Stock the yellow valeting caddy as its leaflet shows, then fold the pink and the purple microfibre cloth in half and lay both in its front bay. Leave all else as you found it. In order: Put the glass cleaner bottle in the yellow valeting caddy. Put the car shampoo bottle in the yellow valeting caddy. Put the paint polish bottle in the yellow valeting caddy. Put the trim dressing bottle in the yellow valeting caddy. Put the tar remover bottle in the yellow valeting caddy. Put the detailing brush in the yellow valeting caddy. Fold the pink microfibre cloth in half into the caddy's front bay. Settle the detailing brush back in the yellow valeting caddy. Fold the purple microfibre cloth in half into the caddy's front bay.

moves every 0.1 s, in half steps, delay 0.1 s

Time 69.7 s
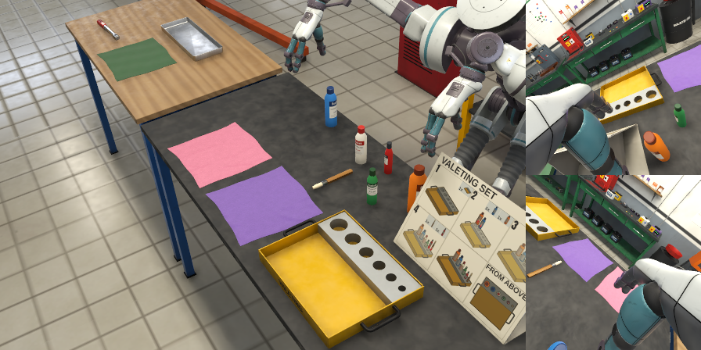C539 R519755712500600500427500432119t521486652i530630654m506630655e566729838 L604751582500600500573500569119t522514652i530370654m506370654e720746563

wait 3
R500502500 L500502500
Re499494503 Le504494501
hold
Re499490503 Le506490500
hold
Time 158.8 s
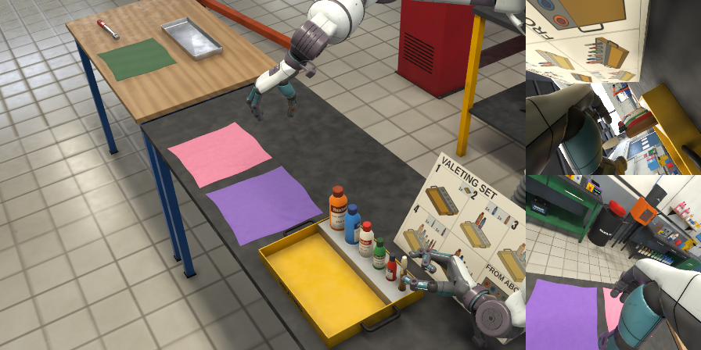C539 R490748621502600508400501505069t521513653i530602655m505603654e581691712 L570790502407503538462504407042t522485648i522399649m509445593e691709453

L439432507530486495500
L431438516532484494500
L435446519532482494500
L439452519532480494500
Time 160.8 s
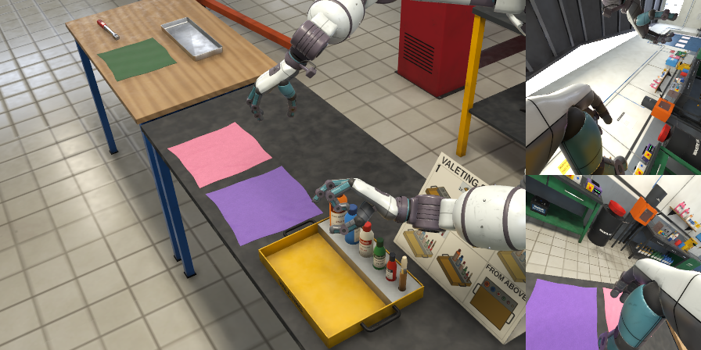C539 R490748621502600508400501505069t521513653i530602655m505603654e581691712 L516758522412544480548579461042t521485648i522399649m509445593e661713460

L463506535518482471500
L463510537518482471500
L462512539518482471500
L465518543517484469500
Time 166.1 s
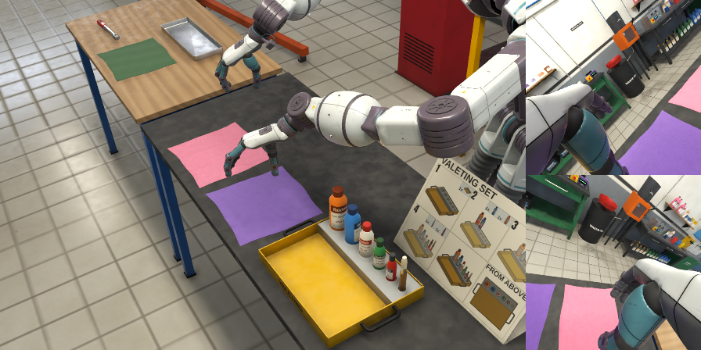C539 R461748672502600508400501505069t521513653i530602655m505603654e553691762 L466782606473596488595528514119t522514652i530371654m505369655e587709539

B514473500
B513476500
B511479500
B508483500
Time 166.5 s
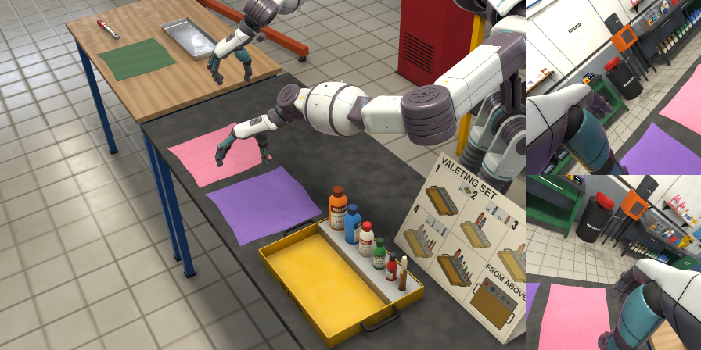C539 R455748682502600508400501505069t521513653i530602655m505603654e546691773 L459782617473596488595528514119t522514652i530371654m505369655e581709550

B506488500
B503493500
hold
hold
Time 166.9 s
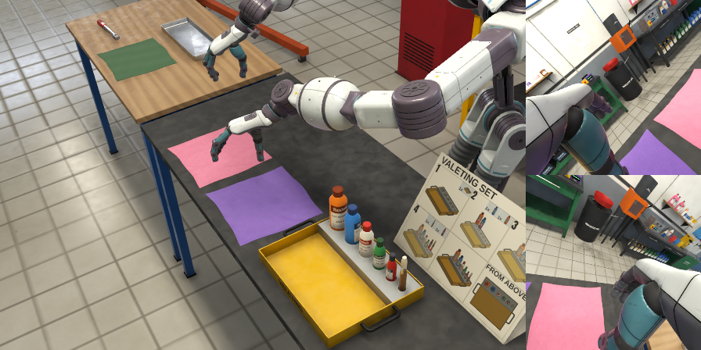C539 R453748686502600508400501505069t521513653i530602655m505603654e545691776 L457782620473596487595528514119t522514652i530371654m505369655e579709553

hold
hold
hold
hold
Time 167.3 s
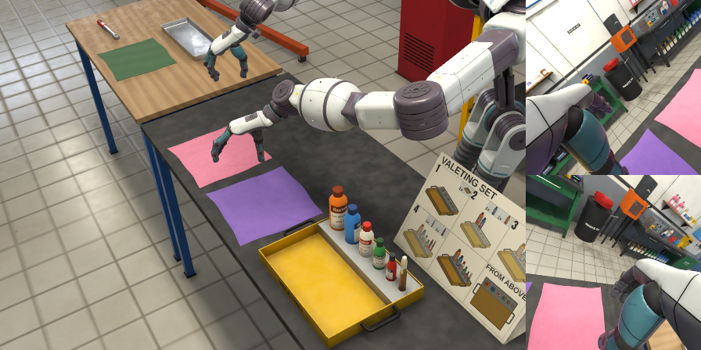C539 R453748685502600508400501505069t521513653i530602655m505603654e545691776 L458782620473596488595528514119t522514652i530371654m505369655e579709553

hold
hold
hold
hold
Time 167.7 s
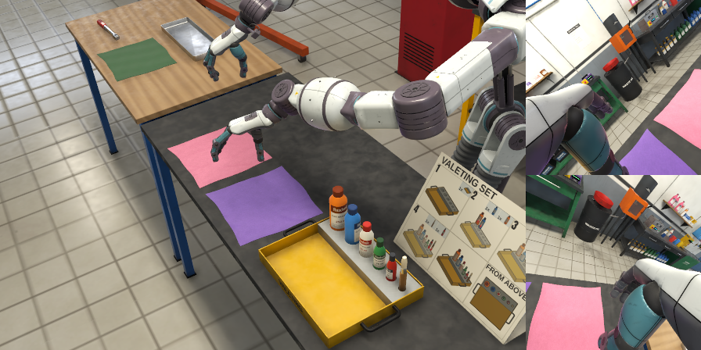C539 R453748686502600508400501505069t521513653i530602655m505603654e545691776 L458782620473596488595529514119t522514652i530371654m505369655e579709553

R492518507499496503500t500501500i500499500m501498500 L497506509501500497500t500494501i500502500m500502499
R482540516499490504500t500504500i500498500 L493514519503498495500t500490501i500505501m500505499
R471564528497482505500t500501500i500499500 L488526529504496492500t500488501i500508501m500509500
R464576532496476508500t500504500i500497500m500498500e511544534 L485532538508496491500t499489500i500509500m500510500
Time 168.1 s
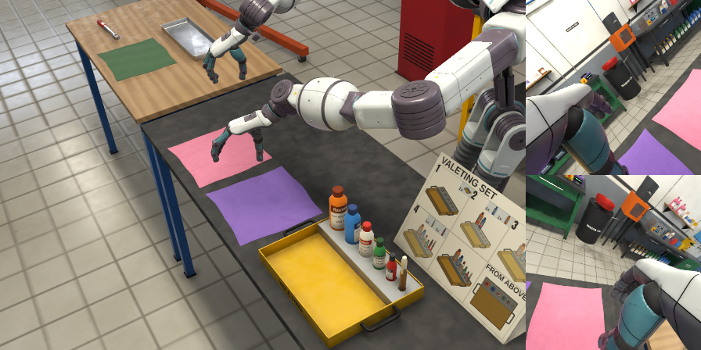C539 R451753687499600508400499499066t521515653i530601655m506602655e545696779 L457785622476596489595526515112t522506653i530374654m505373654e576710556

R458584534495472510500t500499500i500500499m499500500e513548536 L483538545508494487500t499489500i500510500m500511500
R458584534495468510500e512550532 L482540548510490484500t500489500i500510500m500511500
R458586532494468506500i500501500m500501500e511552522 L482540548510488484500i500510500m500511500
R456586533495470504500e507552510 L484542547508486487500t500492500i500511500m500511500
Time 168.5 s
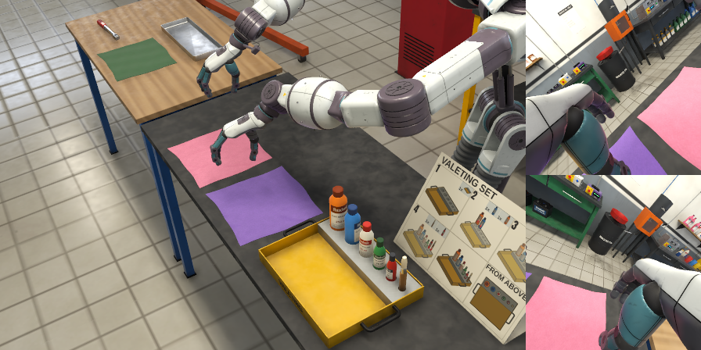C539 R442771694493600504403494478065t521515653i530601654m505601655e547707785 L453793632486599495596515523085t521492653i530387655m505387654e568714567

R453586532496474501500e503550495 L484542547506484487500i500510500m500510500
R453588530495478497500e497550478 L484544547505482488500t500496500i500505500m500505500
R452588528496484495500 L484542547503482491500m500501500
R452584528498488494500 L484544547502484493500t501489500i500506500m500503500
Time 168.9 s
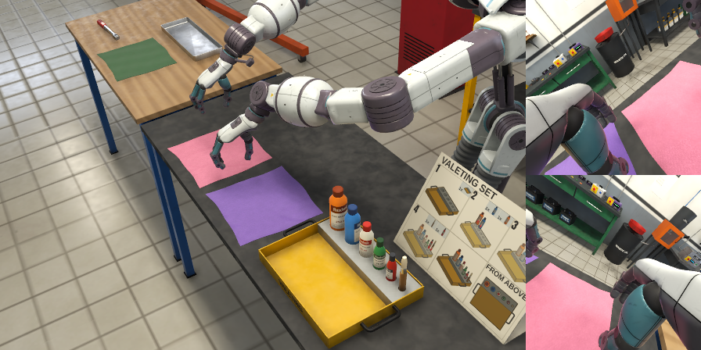C539 R430792702495600500409495459066t521515653i530601655m506602655e547717780 L450803644497600499593503537068t522486653i530398655m506397654e561720580

R458588526500492494500 L489546543501486496500t500499500i500501500m500502500
R461584523501496496500 L491538537501490497500t500494500i500505500m500504500e481520552
R471568515499498496500 L491526526500494500500t499505500i500498500m501500500e485510538
R482548508499498498500 L495518516500494500500m500499500
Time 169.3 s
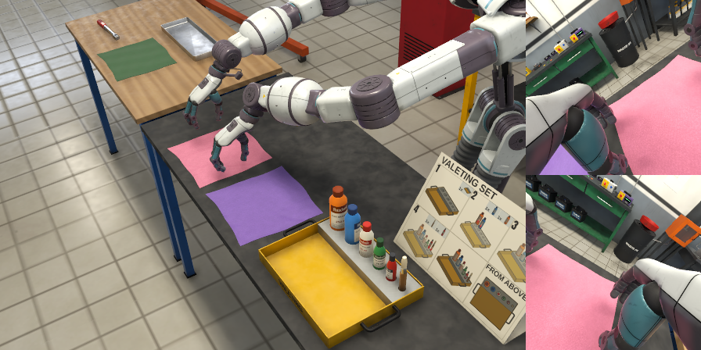C539 R422810706500600499411500455066t521515653i530601655m506602655e546728766 L447811652500600500590500544060t522481653i529402655m506400654e557724592

R492526502 L501512508m500499500
R498508501
hold
hold
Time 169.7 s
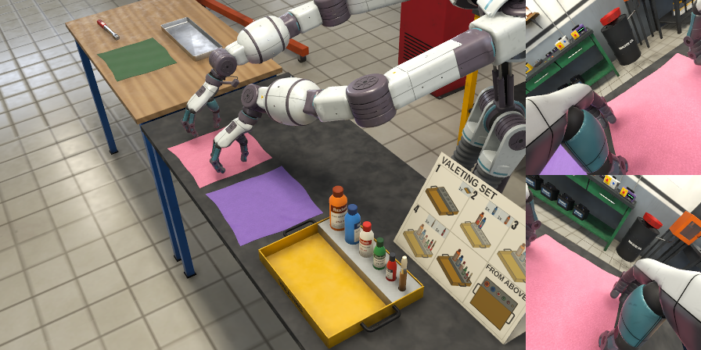C539 R421813707500600500411500455066t521515653i530601655m506602655e545731763 L447812653500600500589500545066t521485653i530399655m506399654e556725593

hold
hold
R497498499
L500500500
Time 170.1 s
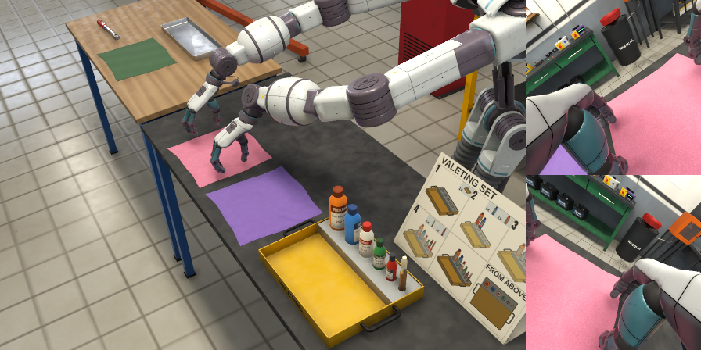C539 R421813707500600500411500455066t521515653i530601655m506602655e545731762 L447813653500600500589500545066t521485653i530399655m506399654e556725593

hold
hold
R500514500 L499510509
R503528501 L497520516
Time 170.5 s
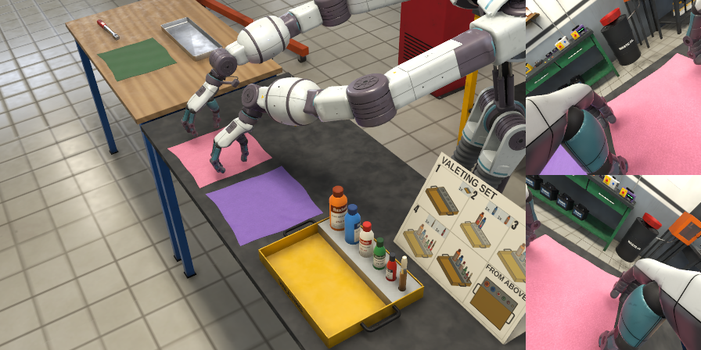C539 R421813707500600500411500455066t521515653i530601655m506602655e545731762 L447813653500600500589500545066t521485653i530399655m506399654e556726594

R504534501 L499524517
R501526502 L499518509
R500518500 L499514504
R502516499 L501514502
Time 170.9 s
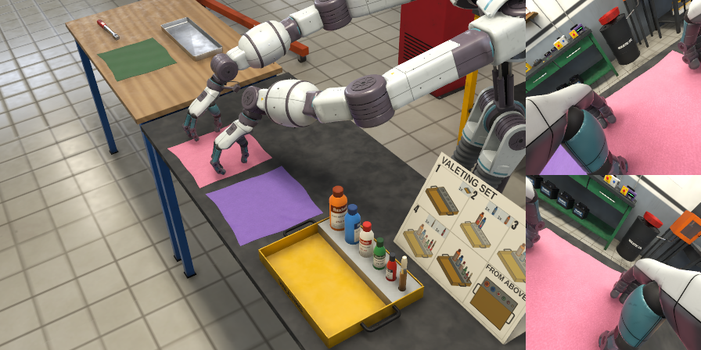C539 R422819707500600500411500455066t521515653i530601655m506602655e546735760 L446817656500600500589500545066t521485653i530399655m506399654e555729597

R501510497 L500508500
L500502500
hold
R501502502502500499500
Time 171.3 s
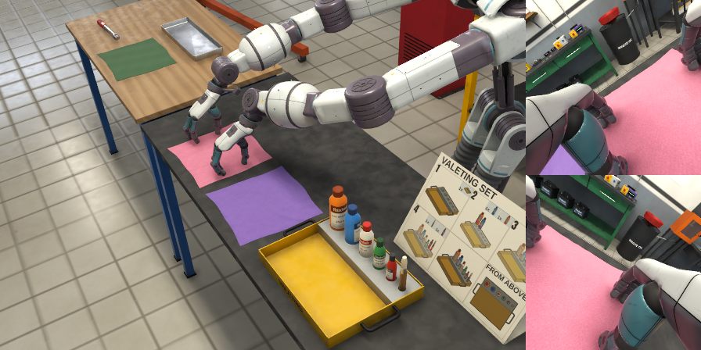C539 R422821707500600500411500455066t521515653i530601655m506602655e546735759 L446819656500600500589500545066t521485653i530399655m506399654e556729598

hold
R500500500m500499500
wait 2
L500502500
L499502498499500498500
hold
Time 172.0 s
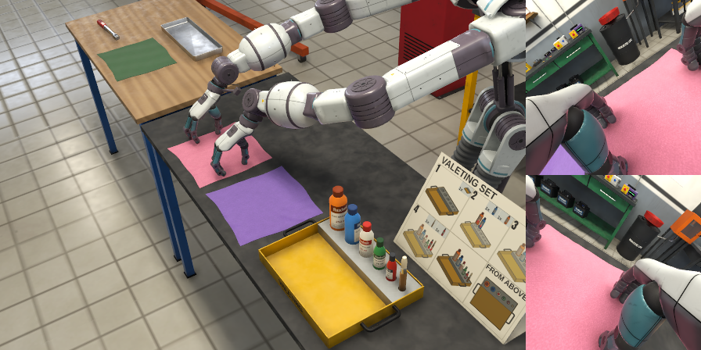C539 R422821707500600500411500455066t521515653i530601655m506601655e546735759 L447819656500600500589500545066t521485653i530399655m506399654e555729598

L500502500
hold
R500502500
R500504500
L500504500m500500501
R500504500
hold
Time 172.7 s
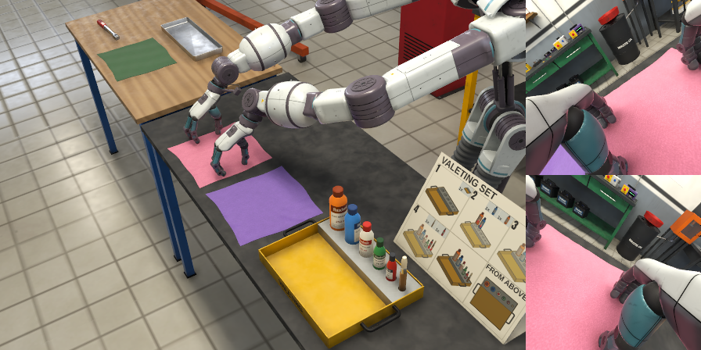C539 R422821707500600500411500455066t521515653i530601655m506601654e546735759 L447819656500600499589500545066t521485653i530399655m506399655e555729598

hold
Rt500503500i500497500m500496500 Lt500496500i500503500m500504500
Rt500505500i500495500m500495500 Lt500495500i500505500m500505500
Lt500495500
Ri500495500m500495500 Lt500496500i500505500m500501500
Rt500504500i500494500m500495500 Lt500496500i500505500
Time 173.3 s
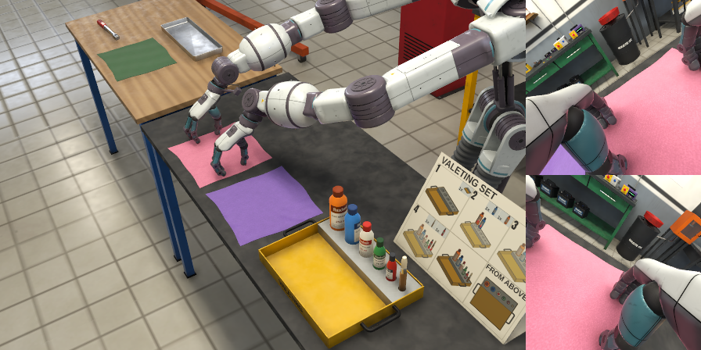C539 R422821707500600500411500455060t521518654i530598655m506598654e546735759 L446819656500600499589500545058t521480653i529404655m506400655e555729598

Rt500504500m500495500 Lt500496500i500505500
Rt500504500i500494500m500495500 L502502499t500496500i500505500
Rt500505500i500494500m500495500 Lt500496500i500506500
Ri500498500m500495500 Li500506500m499500500
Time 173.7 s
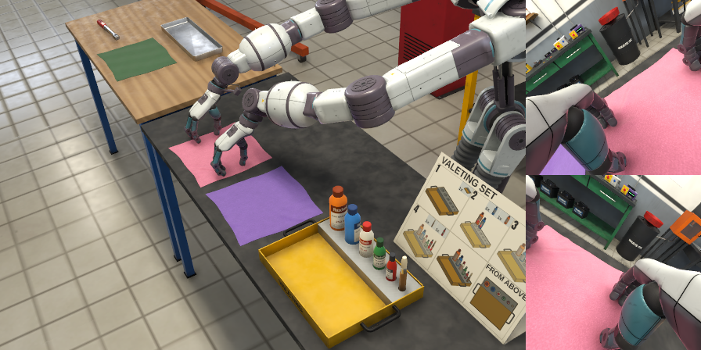C539 R422821707500600500411500455053t521520654i530596655m506593654e546735759 L447819656500600499589500545052t521477653i529409655m506399654e556729598

R501504502t500505499m500495500 Lt500496500i500506500
Rt500505499i500499499m500495500 Li500507500
Rt500505500m500495500 Lt500496500i500508499
Rm500495500 Lt500496500i500505499
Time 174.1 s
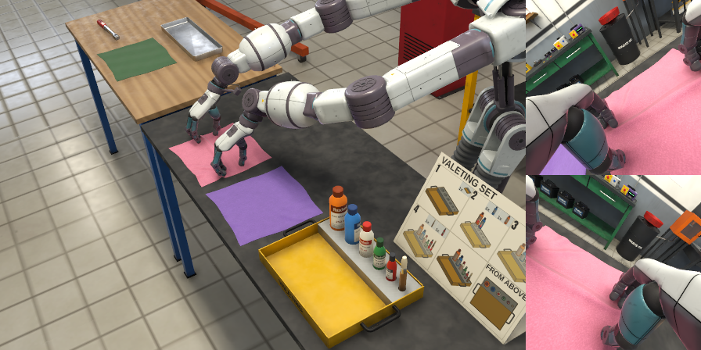C539 R422821707500600500411500455044t521527653i530595655m506587655e546735759 L447819656500600500589500545046t522472653i530413655m505399654e556729598

Rt500503500m500495500 L501504502i500502499
Rt500505500m500494500 Lt500497500
Rm500494500 Lt500496500
Rt500504500
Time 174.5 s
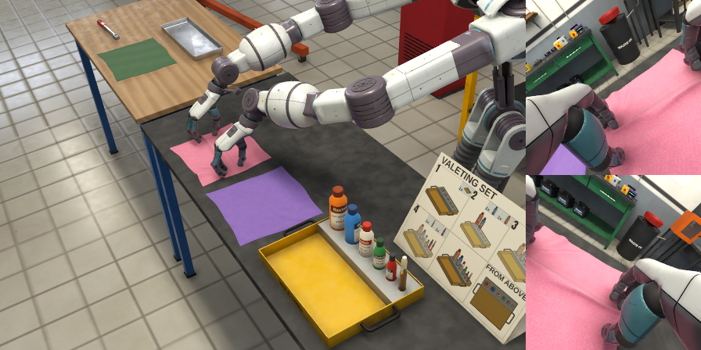C539 R422821707500600500411500455039t522530653i530594654m506584655e546735759 L447819656500600500589500545042t522469653i530414655m505399654e556729598

Rt500504500m500494499 Lt500496500
Rt500504500m500494499 Lt500496500
Rt500504500m500494500
Rt499505500m500495500 Lt499497500
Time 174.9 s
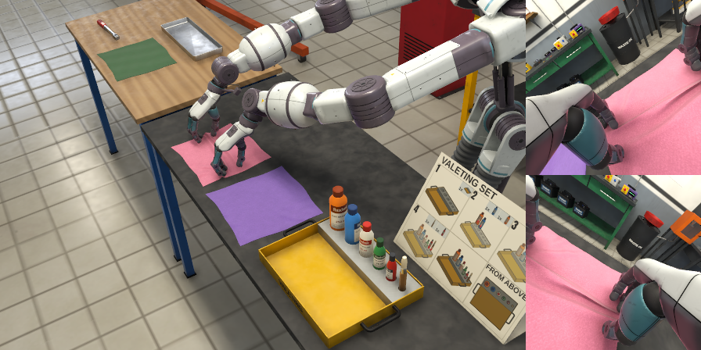C539 R422821707500600500411500455032t522533654i530594654m506577654e546735759 L447819656500600500589500545038t522464653i529414655m505399654e555729598

Rm500495500 Lt499497500
Rt499506499m500495499 Lt500497500
Rt500507499m500495500 Lt500496500
Rm500495500 Lt500496500
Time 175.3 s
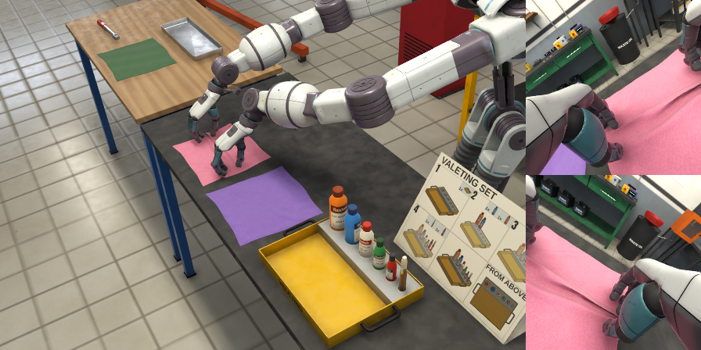C539 R422821707500600501411501455024t521538653i530594654m506571654e546735759 L447819656500600500589500545034t522461653i529414655m505399654e555729598

Ri500501500m500495500 Lt500496500
Rt500503500m500495500 Lt500496500
Rt500503500m500495500 Lt500496500
Rt500503500m500494499 Lt500496500
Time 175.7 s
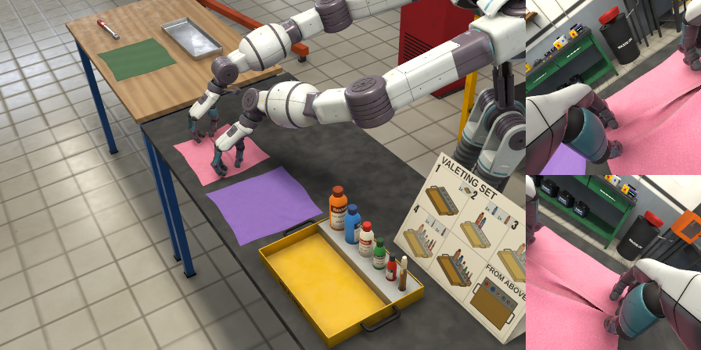C539 R422821707500600500411500455019t522542653i530595654m506567655e546735758 L447819656500600500589500545030t522457654i529414655m505399654e555729598

Rt499504500m500494499 Lt500496500
Lt500495499
Rt500504500m500499500 Lt500495499
Rt500504500 Lt500495499
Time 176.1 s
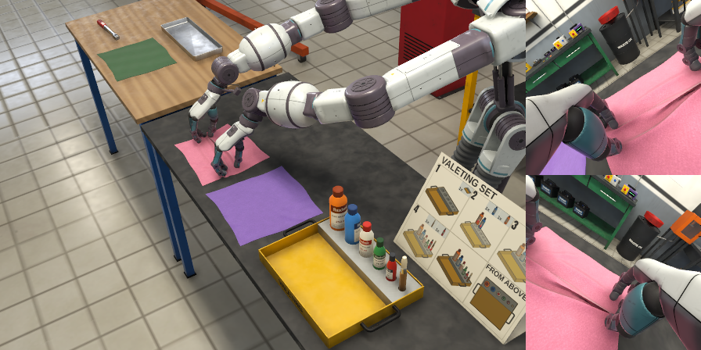C539 R422821707500600500411500455013t521545654i530595654m506563655e546735759 L447819656500600500589500545026t522452653i529414655m505399654e555729598

Rt500505499
Rt500506499
Lt500498500
hold
Rt500503499i500498500m500497499
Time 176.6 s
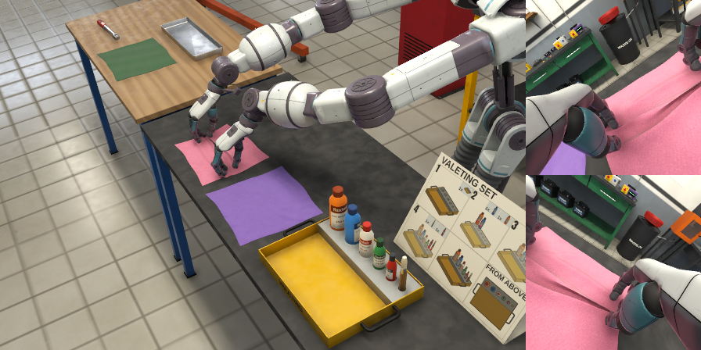C539 R422821707500600500411500455011t521548654i530595654m506564655e546735759 L447819656500600500589500545021t522448653i529414655m505399654e555729598

Rt501508497i500495500m500495498 Lt500498500
Rt501513495i500492499m500494497 Lt499497500
Ri500493499 Lt500499500i500502500m501501500
Rt501511496m501494497 Lt500495498i500505499m501503500
Lt501491496i500508498m500505499
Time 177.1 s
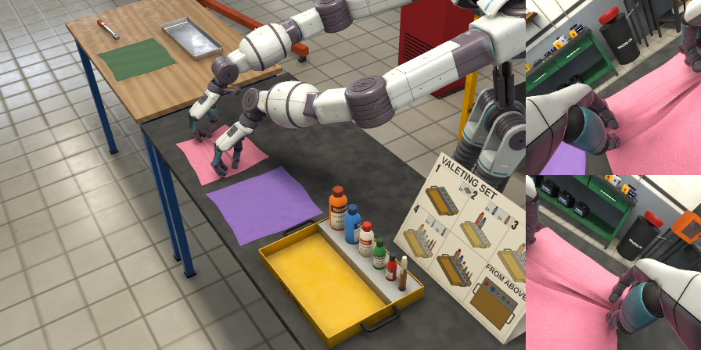C539 R422821707500600500411500455002t523553652i530587653m505563655e546735759 L447819656500600500589500545019t522446653i530414655m506399654e555729598

Lt501490496i500509498
Lm500503500
Lt499507503i500498501
Lt499507503i500500501m500503501
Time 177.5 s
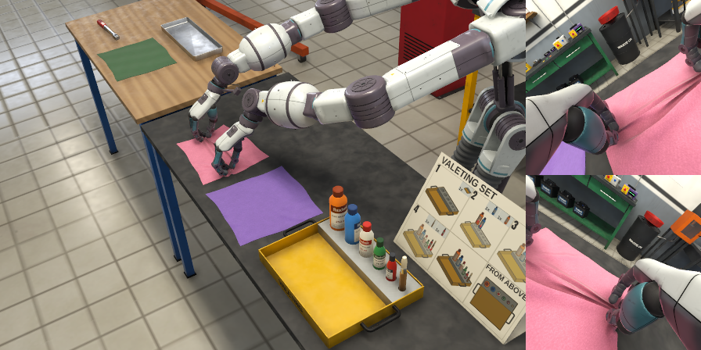C539 R422821707500600500411500455001t523554651i530586653m506563655e546735759 L447819656500600500589500545005t522438650i530421653m506405654e555729598

Lt499506503i500501501m500504501
hold
Li500504500m500505500
L500504500500500500500i500504500m500505500
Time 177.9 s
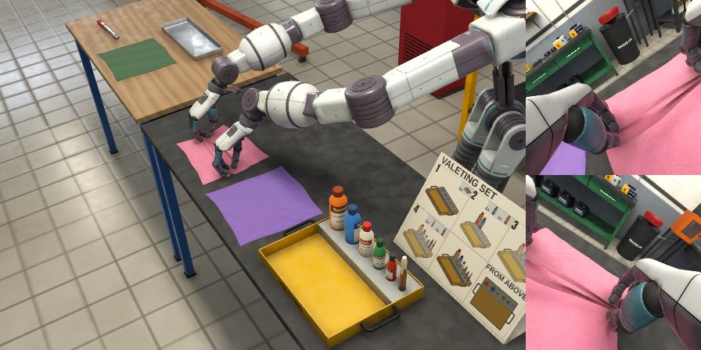C539 R422821707500600500411500455000t523554651i530586653m506563655e546735759 L447819656500600500589500545010t521445653i530422654m506407655e555729598

Li500504500m500505500
Li500504500m500505500
Li500505500m500505500
R498502501 L498502501i500505500m500505500
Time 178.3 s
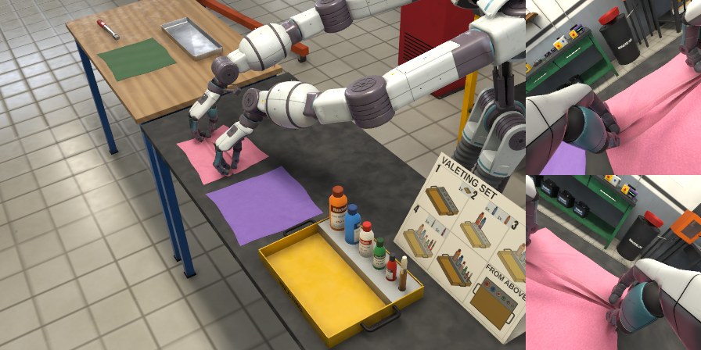C539 R422821707500600500411500455000t523554651i530586653m506563655e546735759 L447819656500600500589500545005t521445653i530427655m506413655e556729598

Li500505500m500505500
L500502500t500502500i500506500m500505500
R500502500 Li500507500m500505500
Li500508499m500505500
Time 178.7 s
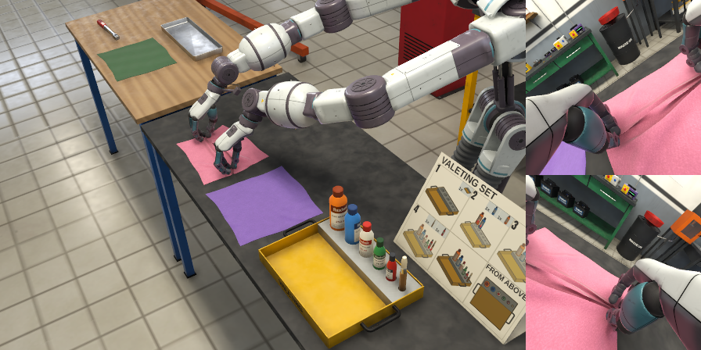C539 R422821707500600501411500455000t524555651i530586653m506563655e546735759 L446819656500600500589500545002t521447653i530430656m506419655e556729598

Lt500501500i500509498m500505500
L501502502i500508498m500506500
L501500502m500506500
R501500502 L499498503m500506500
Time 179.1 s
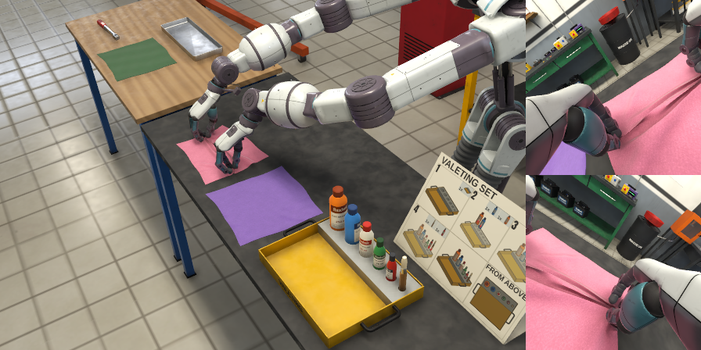C539 R422821707500600500411500455000t524555651i530586653m506563655e546735759 L447819656500600500589500545000t520450654i530435655m506425655e555729598

R501496502 L498494501m500506500
R498482501m500494497 L498484501m500506500
R499466498498500501500 L499470498m500506499
R501448497 L499454498m500506499
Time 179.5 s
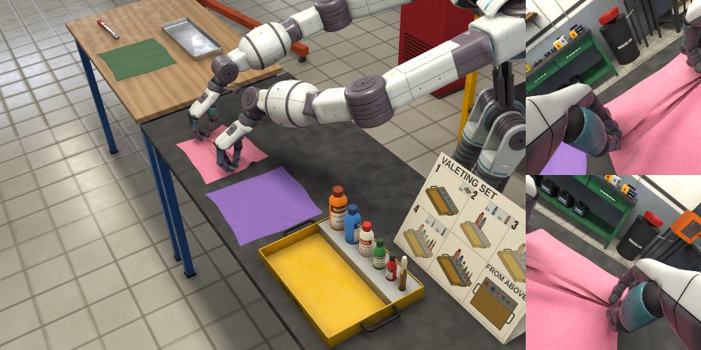C539 R422818707500600500411500455000t524558650i530586653m505561654e546733762 L446816657500600500589500545000t520450654i530436655m506432655e555728597

R503438501i500499500 L502446499m500505500
R503440501m501497499 L503450501m500504500e496470489
R500452500 L500460500t501493498i500505498m500500499e498472492
R500476500t498501500 L498476501t501498499i500500499m500498499
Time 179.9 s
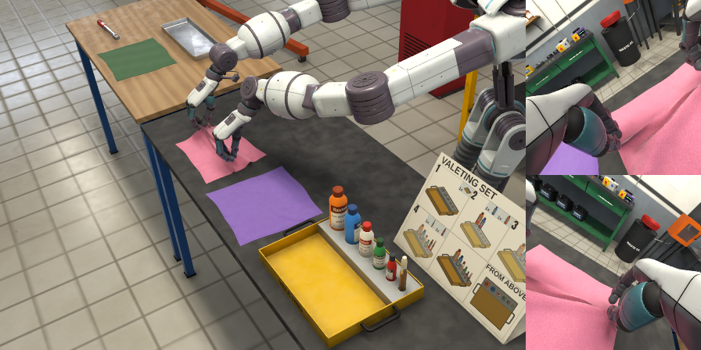C539 R422805707499600500411499455000t525561649i530585653m506558653e546727767 L447805656500600500589500545000t520451654i530436655m506438655e555722594

Lm500498500
Lt501495499i499502499m500500501
Rt498501500i500499500 L500502500m500501500
R500496500 Lt501496499
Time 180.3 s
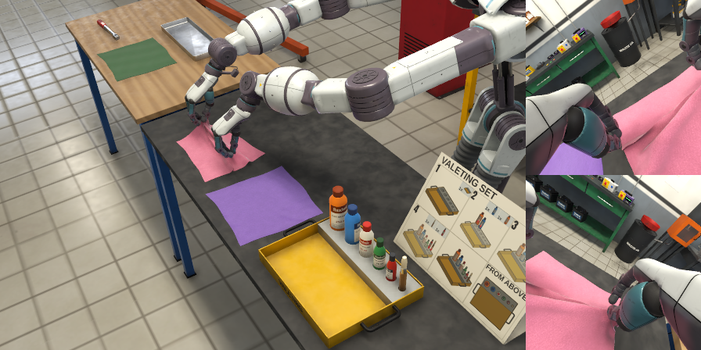C539 R422803707500600500411500455000t525561649i530585653m506558653e545727768 L446803656500600500589500545000t521449653i530434655m506436655e555721594

Rt498502500 Lt501498499i500502499m500500499
hold
Ri500499500 Lt501499499i500501499m500499500
Rt498502499m500498499 L500504500t501509501i500492501m500490502
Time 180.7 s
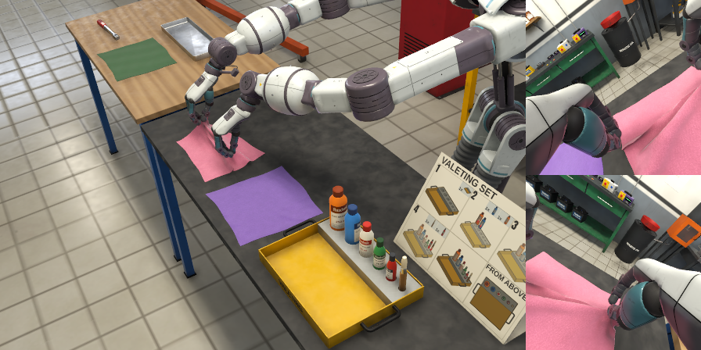C539 R422803707500600500411500455000t524562650i530584653m506558653e545726768 L447803656500600500589500545000t521449653i530434655m506436654e555721594

R500502500i500499500 L498506501t501519502i500481502m500482501
L501508502t500531500i500473500m500469501
L501510502i500481499m500477499
L499512503i500486498
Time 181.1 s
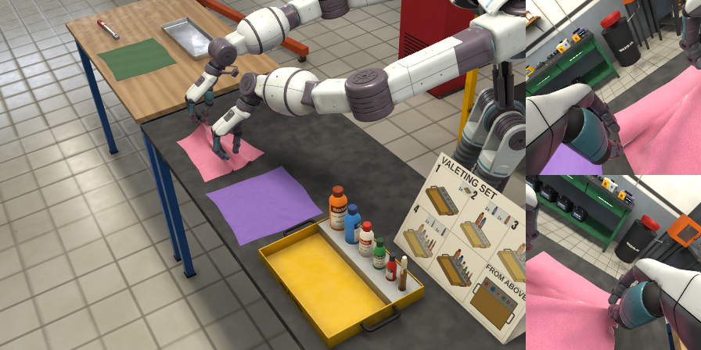C539 R422803707500600500411500455000t524563649i530583653m506557653e545727768 L446804657500600500589500545046t521476654i530410655m506408655e555722595

L499514503t500505499i500494499
L499516504
L501516502
L501516502
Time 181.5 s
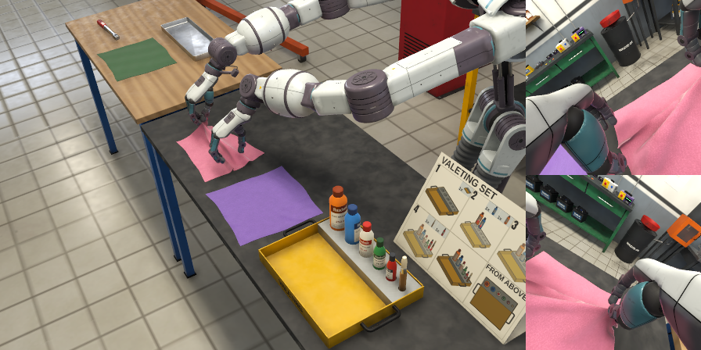C539 R422803707500600500411500455000t524563649i530583653m506557653e545727768 L446808658500600500589500545056t521480653i530404654m506404654e555724596

L499514503
L499514504
L499512503
L499510503
